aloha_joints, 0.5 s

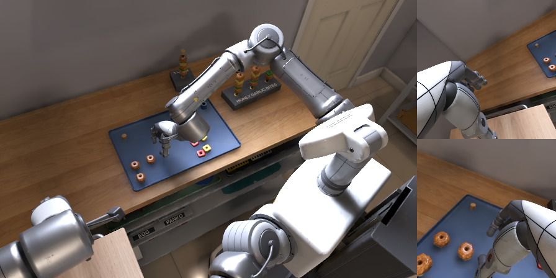R joints 108 25 -92 98 -115 68 -55, 564 149 63, 7 33 -94, 98 -22 -1, 22, tips 15 24 122, 17 77 123, 7 47 80, -11 43 71. L joints 124 128 -86 109 -75 90 -172, 360 506 323, 0 0 -100, -100 0 0, 104, tips 9 10 133, 25 -112 135, 6 -113 135, -11 -113 131. Torso joints 556. Camera 33 485 967, 39 -45 -80, -69 -72 6
[2.157, 2.241, -1.494, 1.897, -1.307, 1.571, -3.003, 1.00, 0.009, 0.010, 0.133, 0.025, -0.112, 0.135, 0.006, -0.113, 0.135, -0.011, -0.113, 0.131, 1.893, 0.431, -1.599, 1.708, -2.015, 1.191, -0.959, 0.21, 0.015, 0.024, 0.122, 0.017, 0.077, 0.123, 0.007, 0.047, 0.080, -0.011, 0.043, 0.071, 0.556]

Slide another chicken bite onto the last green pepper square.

[2.157, 2.241, -1.495, 1.897, -1.306, 1.571, -3.003, 1.00, 0.009, 0.010, 0.133, 0.025, -0.112, 0.135, 0.006, -0.113, 0.135, -0.011, -0.113, 0.131, 1.885, 0.379, -1.597, 1.651, -2.025, 1.188, -0.960, 0.21, 0.015, 0.024, 0.122, 0.017, 0.077, 0.123, 0.007, 0.047, 0.079, -0.011, 0.043, 0.071, 0.556]
